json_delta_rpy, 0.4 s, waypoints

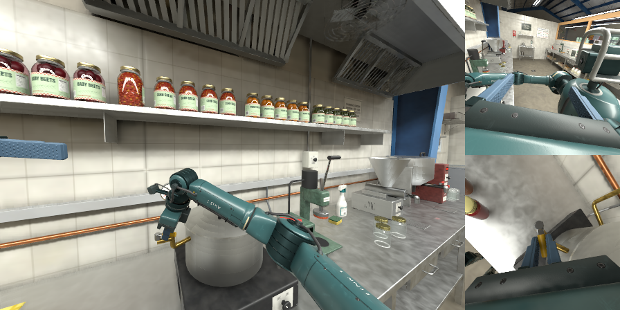R 643 -59 1203, 42 21 -88, 85 -43 30, 15. L 330 101 1471, -34 -94 -7, -93 34 -11, 110. Camera 112 -39 1483, 90 -43 -5, -43 -90 0

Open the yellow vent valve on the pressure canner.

{"right": {"position": {"x": -8.1, "y": 6.1, "z": -0.1}, "rotation": {"roll": 3.1, "pitch": 1.6, "yaw": -17.1}, "grip": 0.00}, "left": {"position": {"x": -0.3, "y": 0.0, "z": 0.1}}}
